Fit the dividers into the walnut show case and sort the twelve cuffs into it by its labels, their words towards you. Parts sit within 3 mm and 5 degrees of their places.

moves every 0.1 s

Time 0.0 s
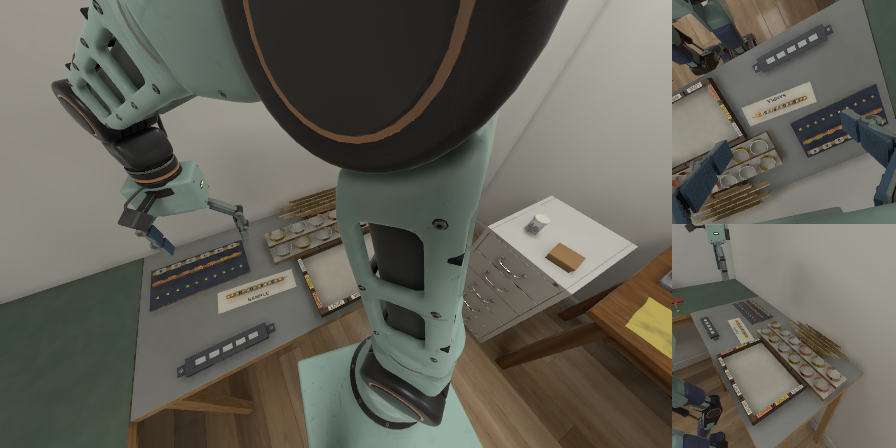C549 R431596320499600500403499475138e503502277

hold
B496499500
B487498500
B480498500
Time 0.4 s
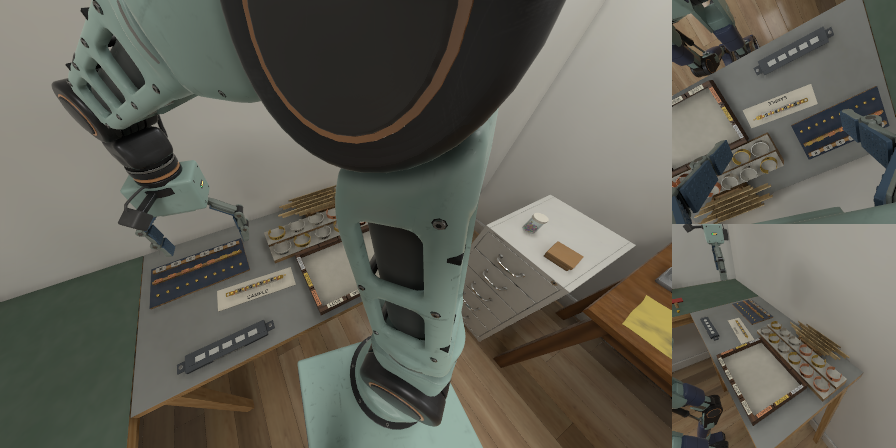C549 R431596320499600500403499475138e503502278

B484499500
hold
hold
hold
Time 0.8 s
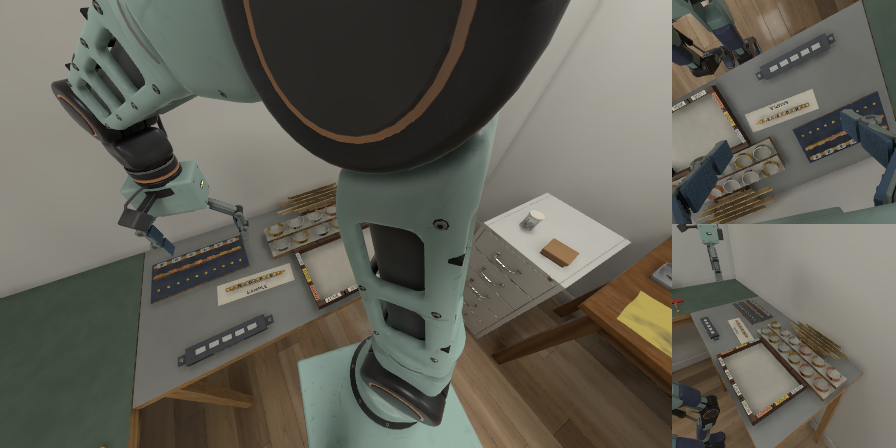C549 R431596320499600500403499475138e504502276

hold
hold
hold
R506503510500501500460
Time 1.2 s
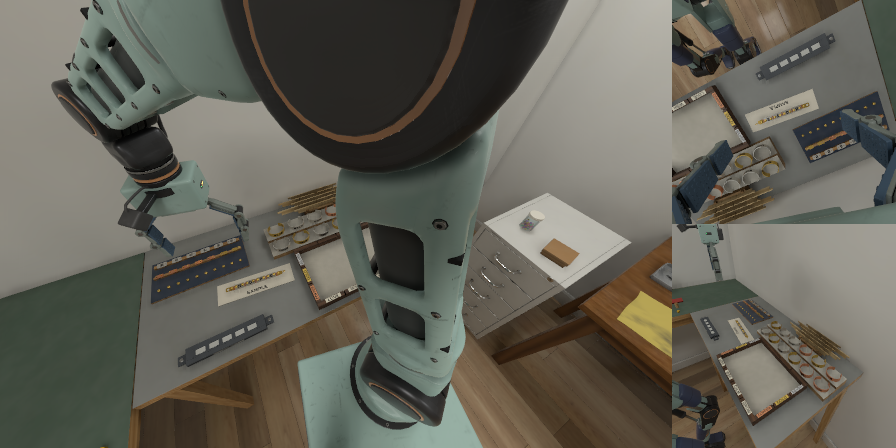C549 R431596321499600500403499475138e504502277

R512506521500503500460
R518510533500509500460
R522512541500515501460
R524513545500519501460
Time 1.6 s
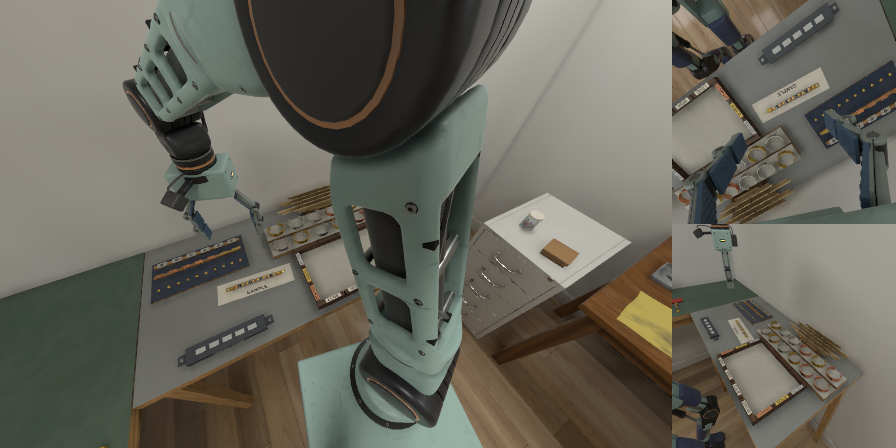C549 R439601336499600500400499492099e503502280

R525514547500521501460
R525514547500521501460
R525513546501521501460
R525513546501521501460
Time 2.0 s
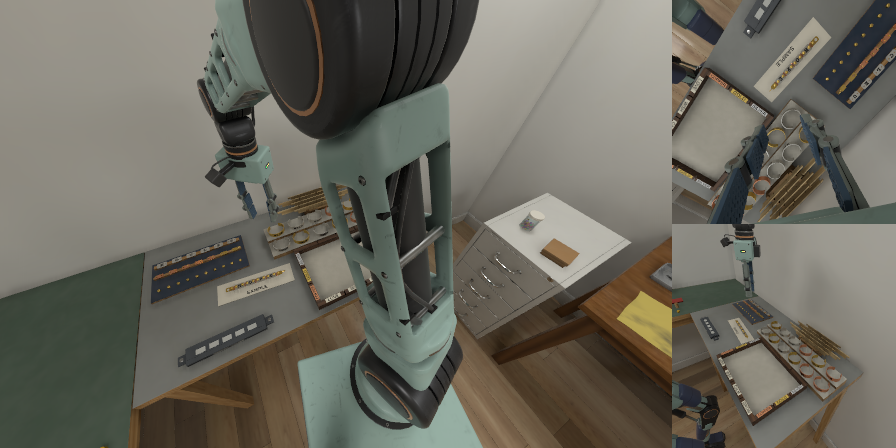C549 R449606354497600500402497520048e501505288

R525514546501522501461
R525514547501522500500
R524514547501521500500
R524515546502521501500
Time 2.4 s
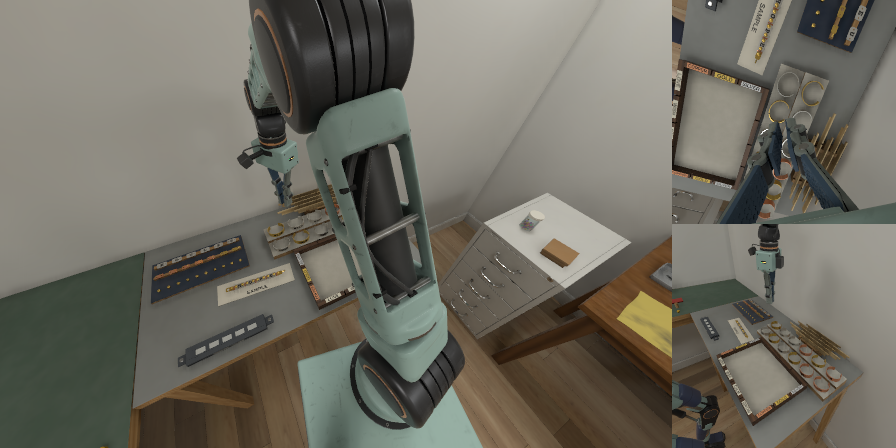C549 R462613377497600502416496554009e497510300

R524517546502522501500
R523519545502522501500
R521521546501521501500
R520524545501521500500
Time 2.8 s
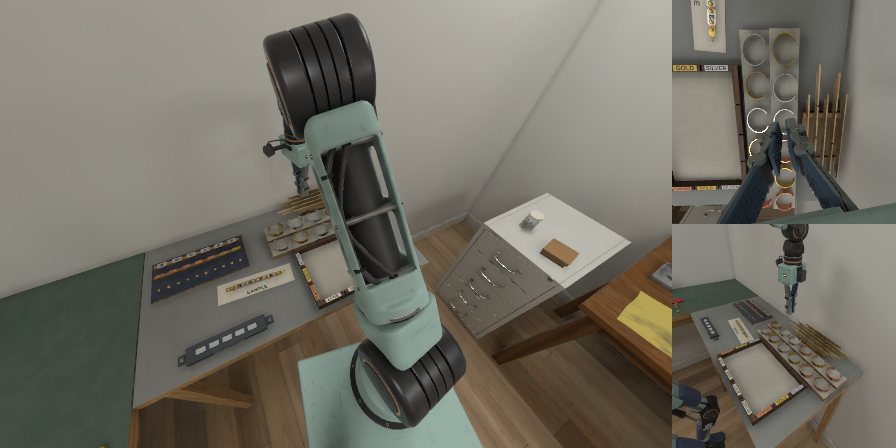C549 R471620395496600504435495576009e495518313

R519528543502520500500
R515532540502516500500
R512535538502511501500
R507538531
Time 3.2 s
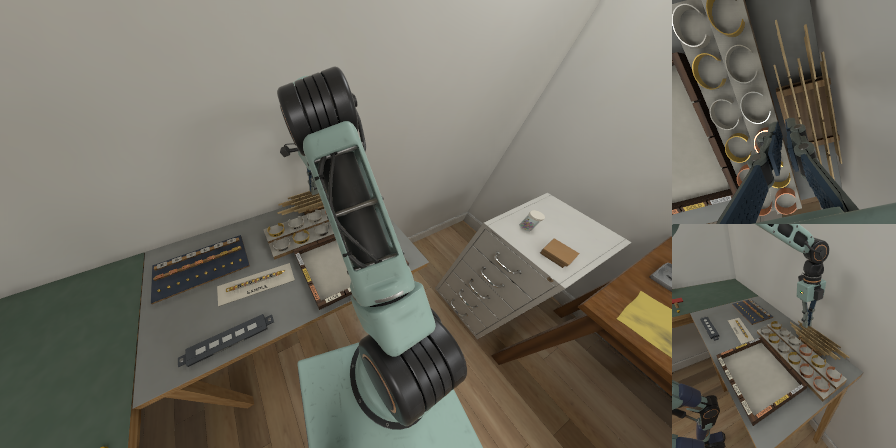C549 R479636414497600505457494590009e493532328

R503538524501501500500
R499531516
R497521509
R498509503
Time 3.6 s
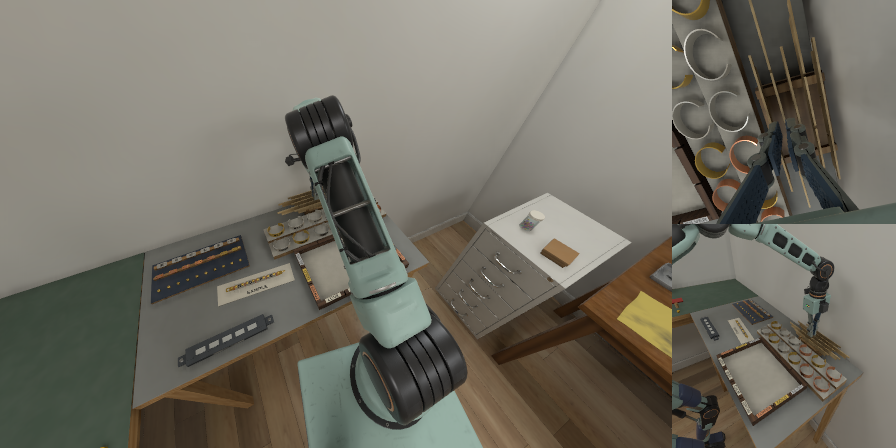C549 R479648420497600506457494590009e493544336

R499503500
hold
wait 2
R500500500
R500501500
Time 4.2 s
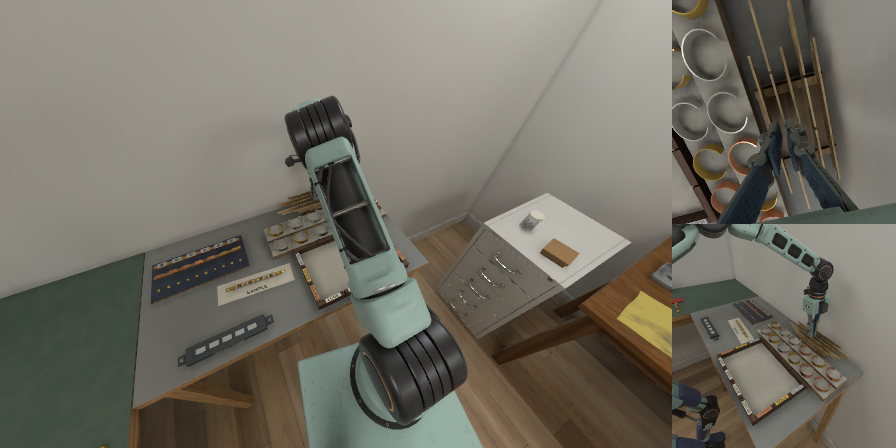C549 R479648421497600506457493590009e492544336

R501508502
R501515503
R501516502
R500511501
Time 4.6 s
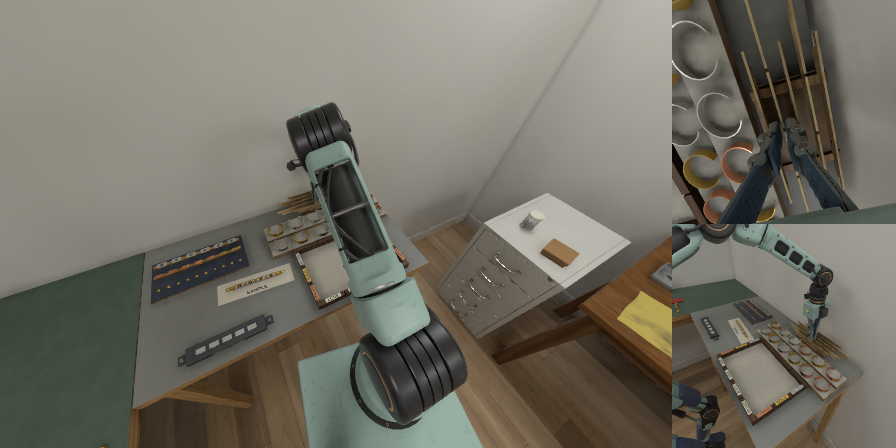C549 R479654421497600506457493590009e492547338

hold
hold
R500500500500500500491
hold
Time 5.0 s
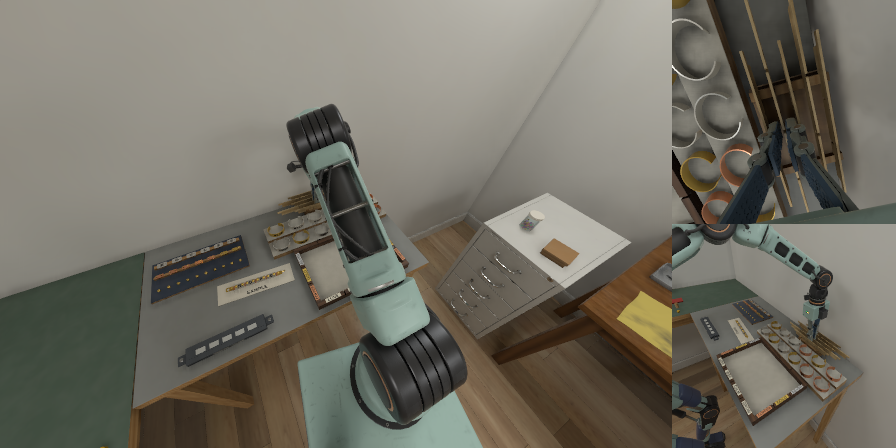C549 R479655421497600506457493590006e492547339

hold
hold
hold
hold
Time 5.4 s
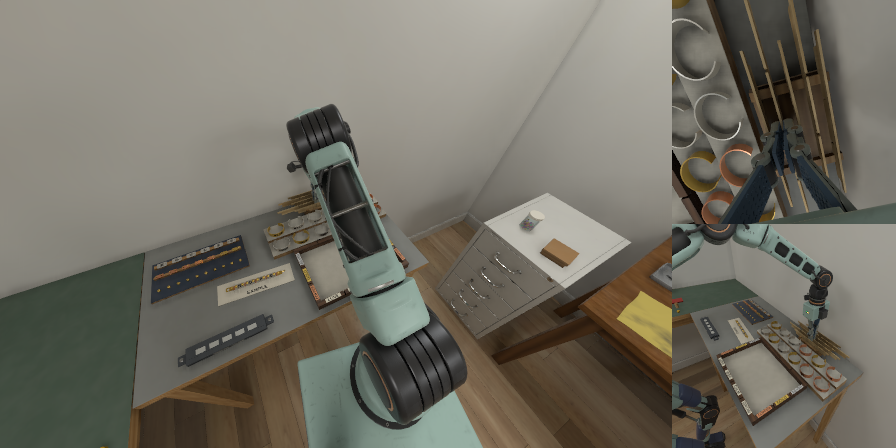C549 R479655421497600506457493590002e492547339

hold
hold
hold
hold
R500490499
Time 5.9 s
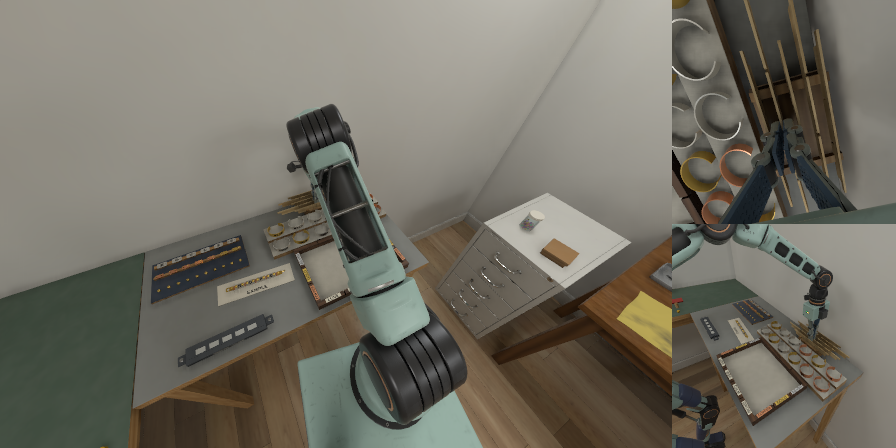C549 R479655421497600506457493590002e492547339

R502480495
R509479482
R515485469499500500500
R519491460496500499500
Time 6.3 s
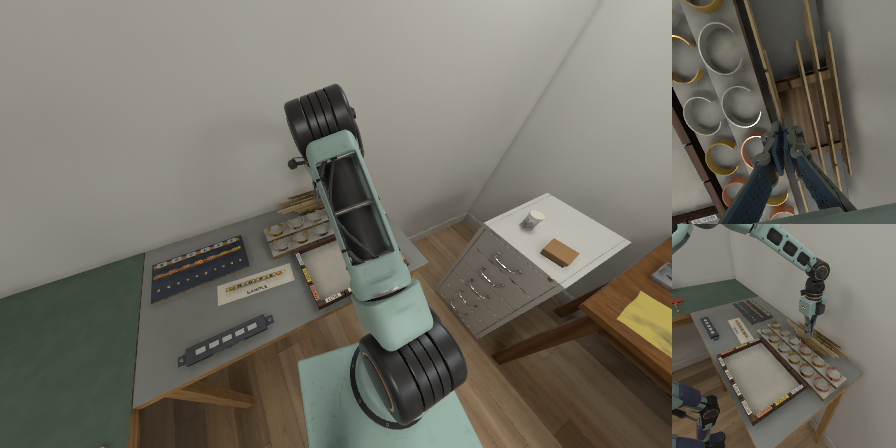C549 R482648416497600506457493590002e494537332

R521497456494500498500
R522501454493500498500
R523501453493500498500
R522501454494500497500
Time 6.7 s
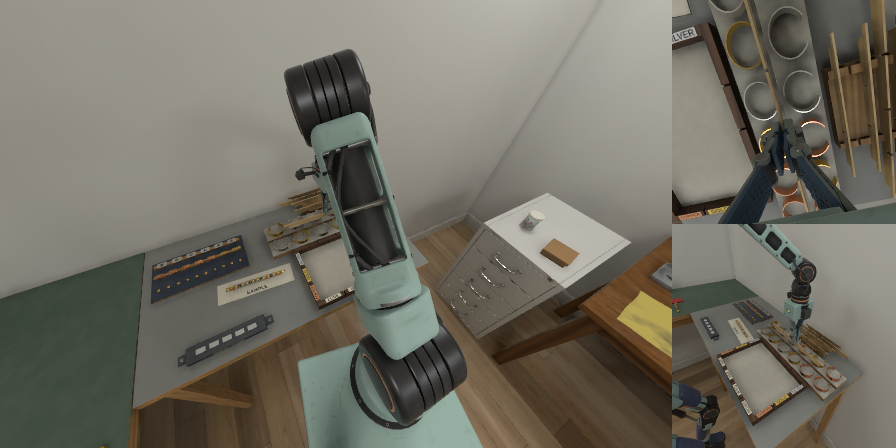C549 R492647394499600498457501590002e497526324

R521502455494500497500
R521502455493500498500
R522503456493500498500
R520507459495500498500
